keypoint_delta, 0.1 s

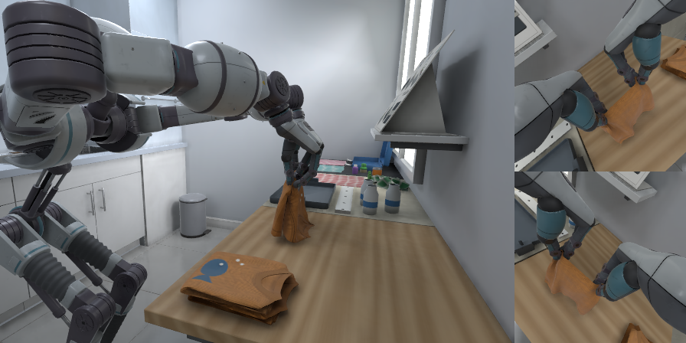R 107 175 801, -16 98 12, 99 16 1, 0, tips 16 48 153, 31 63 155, 6 65 155. L 141 176 920, -20 98 -1, -82 -16 55, 0, tips 21 -44 154, 31 -61 155, 8 -61 155. Base. Camera 358, 0 19 98, 100 -1 0

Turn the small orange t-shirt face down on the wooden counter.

R501500499499500501499500501t507525491i497482492m501492496 L501500500500500500500500500t503470488i497518492m499509495 B500500500
